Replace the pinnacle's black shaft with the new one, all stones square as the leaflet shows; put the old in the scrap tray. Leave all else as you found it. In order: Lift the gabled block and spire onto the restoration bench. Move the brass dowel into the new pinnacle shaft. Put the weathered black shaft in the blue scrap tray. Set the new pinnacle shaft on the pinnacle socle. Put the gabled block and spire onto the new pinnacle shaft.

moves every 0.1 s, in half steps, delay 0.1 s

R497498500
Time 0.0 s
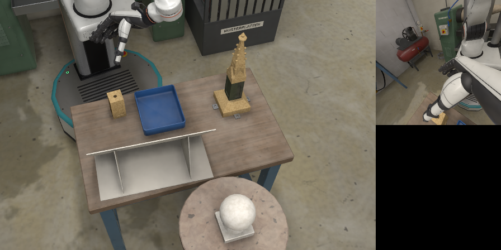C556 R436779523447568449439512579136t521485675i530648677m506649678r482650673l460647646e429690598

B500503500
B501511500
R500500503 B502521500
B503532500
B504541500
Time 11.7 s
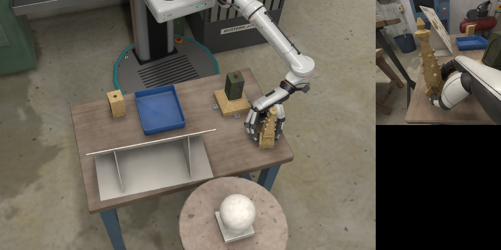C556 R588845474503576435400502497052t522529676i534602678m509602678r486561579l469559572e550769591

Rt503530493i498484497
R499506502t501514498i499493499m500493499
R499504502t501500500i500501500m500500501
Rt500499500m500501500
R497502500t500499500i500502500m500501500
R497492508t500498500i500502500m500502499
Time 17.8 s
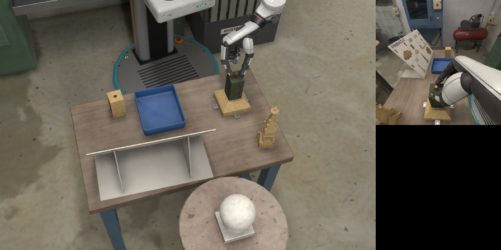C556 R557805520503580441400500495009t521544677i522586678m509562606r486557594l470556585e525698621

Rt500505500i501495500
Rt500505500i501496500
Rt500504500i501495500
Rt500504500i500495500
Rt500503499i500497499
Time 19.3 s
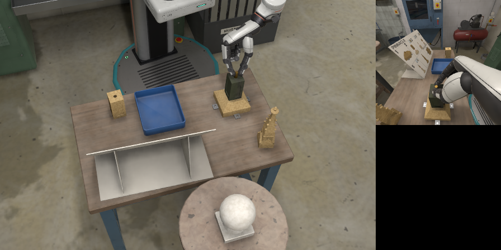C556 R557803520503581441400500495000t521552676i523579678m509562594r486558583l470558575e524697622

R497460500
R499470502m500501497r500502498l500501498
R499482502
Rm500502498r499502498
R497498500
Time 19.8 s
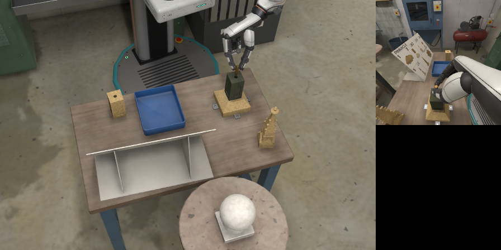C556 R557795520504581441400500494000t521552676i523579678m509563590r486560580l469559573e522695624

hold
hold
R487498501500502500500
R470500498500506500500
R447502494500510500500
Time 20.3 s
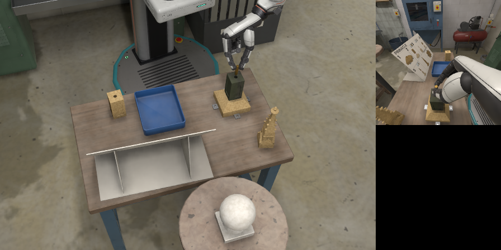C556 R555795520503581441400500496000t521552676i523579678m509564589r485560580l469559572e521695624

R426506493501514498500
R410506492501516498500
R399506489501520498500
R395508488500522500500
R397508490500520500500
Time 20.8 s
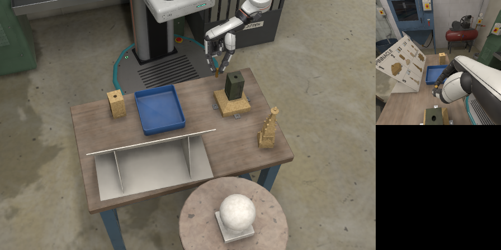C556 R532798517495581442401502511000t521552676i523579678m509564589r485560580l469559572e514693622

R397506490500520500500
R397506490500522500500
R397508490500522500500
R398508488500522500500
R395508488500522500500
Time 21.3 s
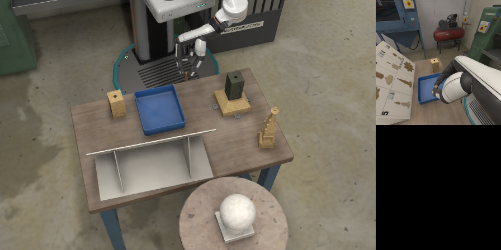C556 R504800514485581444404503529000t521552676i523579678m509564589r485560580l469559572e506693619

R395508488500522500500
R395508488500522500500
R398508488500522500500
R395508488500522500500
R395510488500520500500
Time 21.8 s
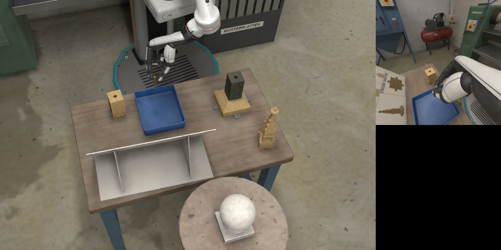C556 R474803510476582448412504548000t521552676i523579678m509564589r485560580l469559572e498694612

R396508487500520500500
R398508488500522500500
R405510488500520500500
R417514489500518500500
R441520492499512502500
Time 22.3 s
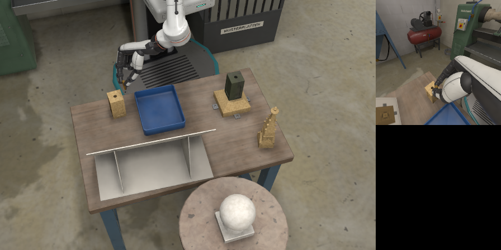C556 R446807507468583455423505564000t521552676i523579678m509564589r485560580l469559572e490699603

R472526497
R492522501499502502500
R500508503
hold
hold
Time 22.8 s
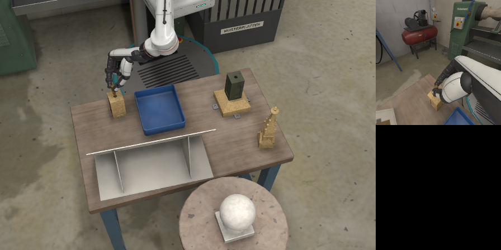C556 R440812506465583456426505567000t521552676i523579678m509564589r485560580l469559572e489702600

hold
hold
hold
R503498502
hold
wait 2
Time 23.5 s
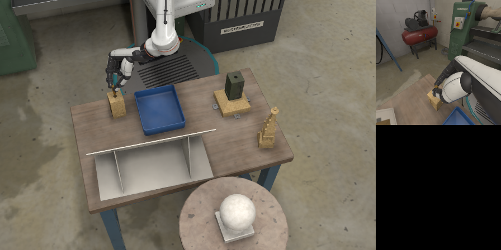C556 R441812506465583456426505567000t521552676i523579678m509564589r485560580l469559572e489702600

R502504501498500503500
R504510498496500505500
R504514498498500506500
R500510500
R499508502
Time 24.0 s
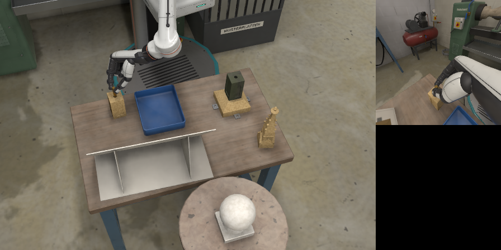C556 R441814505463581455426503567000t521552676i523579678m509564589r485560580l469559572e490703598

R499508502
hold
hold
hold
R500498503
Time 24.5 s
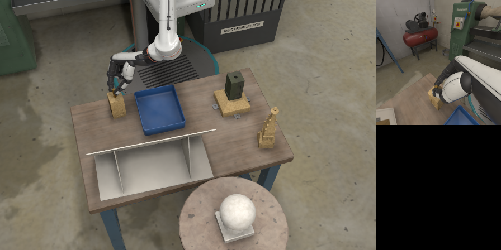C556 R441816505462581455426503567000t521552676i523579678m509564589r485560580l469559572e490704597

R500500503
R500508503
R500516503
R502518501
R502516501
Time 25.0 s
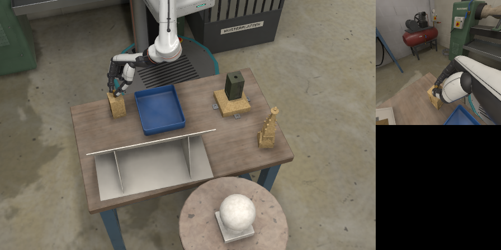C556 R441819505462581455426503567000t521552676i523579678m509564589r485560580l469559572e490705596

R500508503
R500502503
hold
hold
R500496503t501509497i501491497
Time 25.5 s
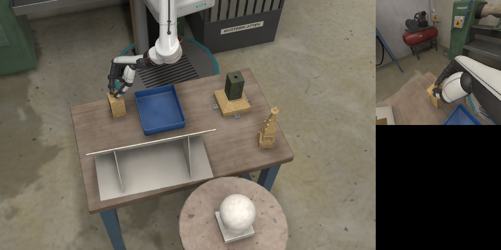C556 R441820505462581455426503567000t521552676i523579678m509564589r485560580l469559572e490706595

Rt500499500i500499500
R500496503i500501500
R500494503t500499500i500502500
R507482510t500499500i500502500
R518468520500498500500t501498500i500503500
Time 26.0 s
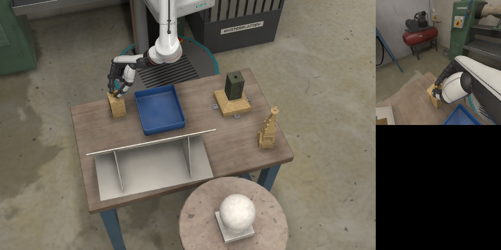C556 R442819506463581455426503567002t521549676i523581678m509564589r485560580l469559572e490705596

R541456529500494500500t501491500i499510500m500497504r500500504l501498504
R563452533500488500500t500486500i498515500m500499505r500498505l500498504
R582462530502482501500t500483500i499518500m500498510r501496506l501497508
R591478524503476500500t500484500i499517500m499501507r500498507l500499505
R596488520503474500500t500490500m500500504l501500505
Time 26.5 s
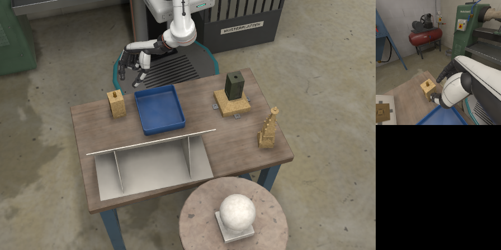C556 R460809513469581450417502556030t521531676i522602678m509562599r486557587l469556580e496696610

R599488520503472500500m500500503r500500506l501500502
R599488520503472500500m500499506r500500503l501500502
R599488520503472500500r500500503l500500502
R595488519504472498500l500500502
R598488519504472498500
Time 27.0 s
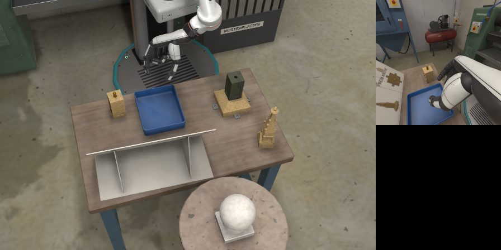C556 R489806518482582446405501532037t521526676i521607678m509561605r486557593l469556583e502691620

R598488519503472500500r500500501l501499501
R599488517503470500500
R599488517504470498500
R596488517502472497500
R597488516502472497500
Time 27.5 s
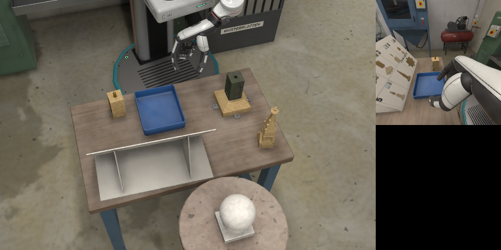C556 R517803523496583445400500506037t521526676i521607678m509562605r486557594l470555585e507689628

R597488516503472500500
R599488517503470500500
R596488517504472498500
R590488515504474498500
R582490512502474497500
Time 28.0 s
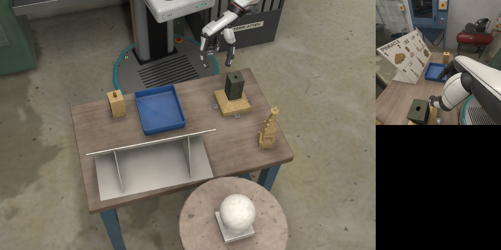C556 R544800528509585448402499481037t521526676i521607678m509562605r486557594l470555585e511689632

R562492510501480498500
R540494506501488498500
R518498503501494498500
hold
hold
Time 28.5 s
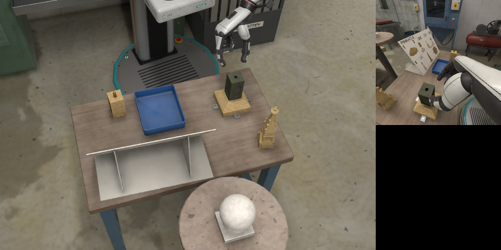C556 R554799530515585450404500471037t521526676i521607678m509562605r486557594l470555585e512689633

hold
hold
hold
R496498499
hold
hold
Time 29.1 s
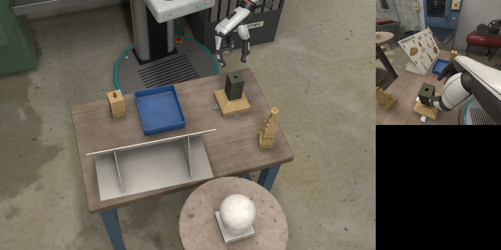C556 R554799529515585450404500471037t521526676i521607678m509562605r486557594l470555585e512689633

hold
Rt500499500i500502500m500500501
Rt500490502i501512502m499501516
Rt500477502i504525502m498513544
Rt500466499i509534499m497554565
Rt501474498i510526497m500582553
Rt500481497i508516497m502571525
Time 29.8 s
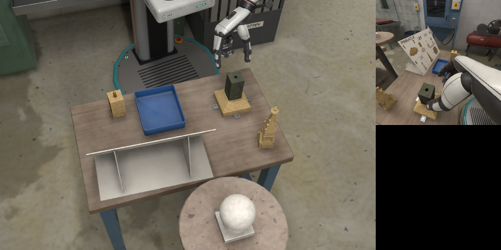C556 R554799529515585450404500471097t521498678i528639679m506593666r486557594l470555585e512689633

Rm503533503
Rm502512499
hold
R500500500t500506501i500497501m500496500
R500512493t500511501i500492501m500487500
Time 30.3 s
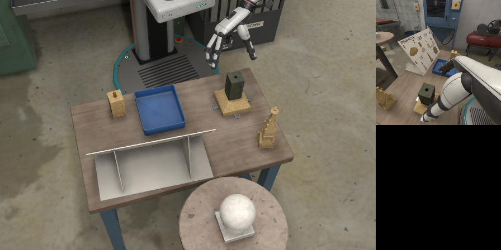C556 R554799529515585450404500471136t521485675i534649677m509649678r486557594l470555585e512689633

R503524485t500513501i500489501m500487500
R505536479t500513500i500488500m500488500
R505540476t500512500i500489500m500487500
R505544476t500512500i500489500m500488500
R505542476498498499500t500513500i500489500m500488500
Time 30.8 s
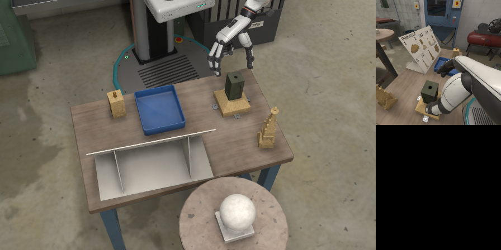C556 R556808524515585450404500471103t521505677i533631678m509627678r486557594l470555585e518694625

R504532481t500512500i500489500m500488500
R502520487t500510500i500489500m500488500
R502510494t500510500i500489500m500495500
R498502499t500502500i500490500m500495500
Rt500502500i500495500
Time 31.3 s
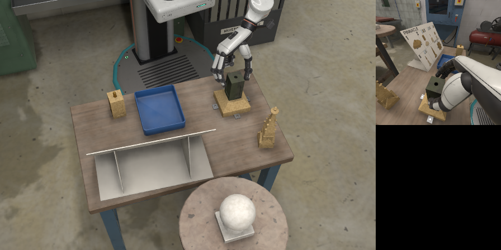C556 R557815520516585449405500470069t521522677i533613678m509612678r486557594l470555585e522697621

Rt500498500i501500500m500500501
Rt500505500i500498500m500499500r500500499l500500499
Rt500501500r500500499l501500500
Rt500507500i500492500m500493500r500501500l500500501
Rt500510500i500488500m500488500r500500501l500500501
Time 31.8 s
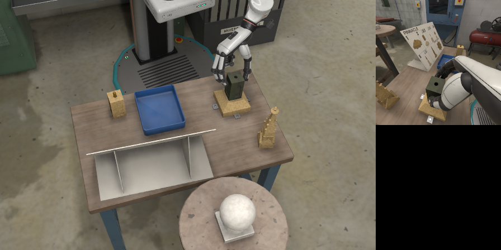C556 R557815520516585449405500470062t522524677i533607678m509608678r486557593l470555584e521696621

Rt500511500i500487500m500488500
Rt500511500i500496500
Rt500506498i499496498m500497498r500500499l501500499
Rt501519495i499491497m499492496r500500496l501501496
Rt502529492i498484496m499486495
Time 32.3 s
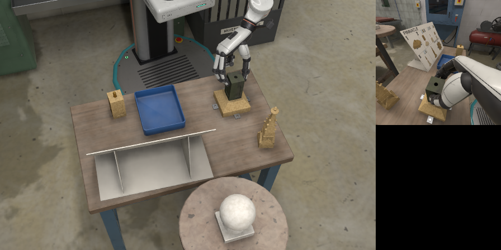C556 R557815520516585450405500470049t521530676i534601678m509601678r486557593l470556584e521696621

Rt502530492i498483496m499485495r500500496l501501496
R499492502t503530492i498482496m500484495r500500496l501501496
R499482502r500500496
R499468502r500501496l500501497
R499458502t504531492i498484496r500501496l500501497
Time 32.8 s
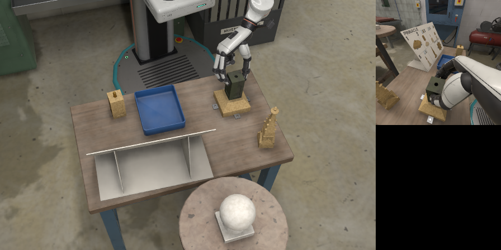C556 R557812520516585450405500470048t521531676i534600678m509600678r486557586l470557578e520696623

R498458503
R498466503r499501496l500501497
R497476500
Rr499501497l500501497
hold
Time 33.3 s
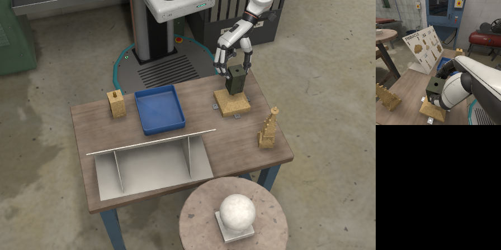C556 R557806520516585450405500470048t521531676i533600678m509600678r486558581l469559573e518694625

Rr500502498
hold
R490496500500502500500
R476496500500508500500
R454496496501514498500
R433496494501518498500
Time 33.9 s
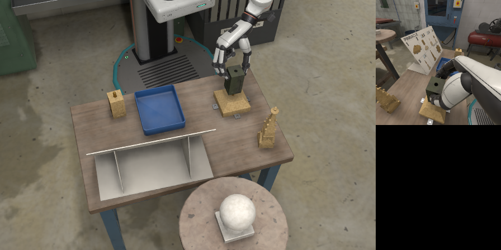C556 R554806519514585449403500474048t521531676i533600678m509600678r486560579l469559572e517693624

R418498490500524500500
R409498489498526499500
R406498487498528499500
R402498489499530502500
R405500488500528503500
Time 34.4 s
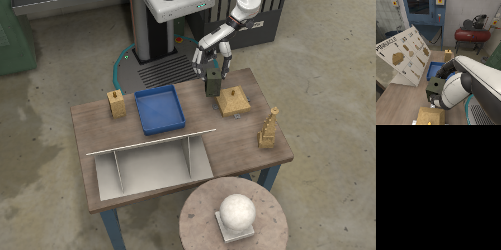C556 R529807516503585447400502497048t521531676i533600678m509600678r486560579l469559572e512693621

R408500488500528500500
R405498488500530500500
R406498487499528502500
R406498487499528502500
R408500488500528500500
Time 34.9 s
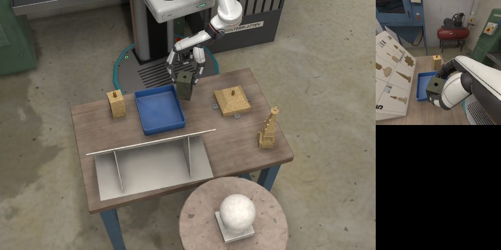C556 R503808512489585449403502524048t521531676i533600678m509600678r486560579l469559572e506694615

R412502488500528500500
R420510492499524502500
R445518495499516502500
R474524499499508502500
R493518500499504502500t505531492m499485495r499501500
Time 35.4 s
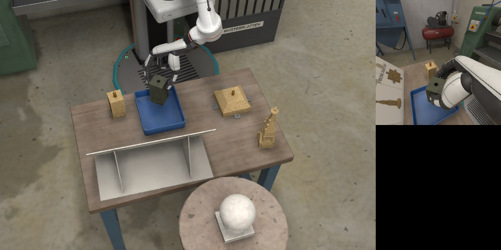C556 R482812509479585452410502543048t521531676i533600678m509600678r486560579l469559572e503698607

R499506502
hold
hold
hold
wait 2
R502494504
